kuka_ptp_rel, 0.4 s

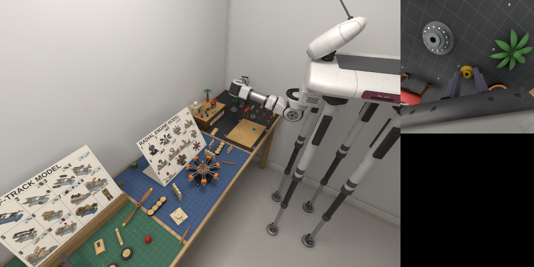R joints 4 99 108 91 81 72 -125, 612 -409 21, 0 -1 -100, 53 -85 1, 29. Torso joints 621. Base. Camera 355 1085 965, 31 -70 -65, -92 -38 -3

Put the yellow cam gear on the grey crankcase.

GRIP(17.2)
